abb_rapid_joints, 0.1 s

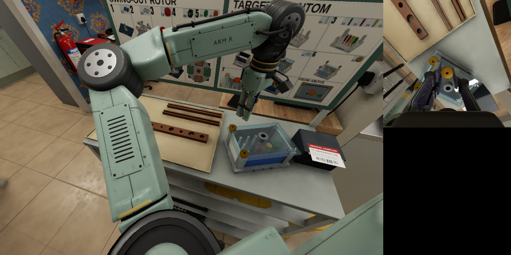R joints -7 115 73 103 -119 -100 -119, 501 -344 1026, -1 1 -100, 28 -96 -1, 24. Torso joints 617. Base. Head -23 47. Camera 229 -31 1346, 63 -27 -73, -39 -92 0
MoveAbsJ [-6.7,114.9,72.9,103.3,-118.9,-99.7,-119.3], vmax, fine, tool0;
g_MoveTo 24.3;
Set_torso [617.0];
Set_base [0.0,0.0,0.0];
Set_head [-23.0,47.0];

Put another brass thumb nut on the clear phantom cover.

MoveAbsJ [2.6,115.0,75.8,97.7,-117.0,-99.4,-131.1], vmax, fine, tool0;
g_MoveTo 15.2;
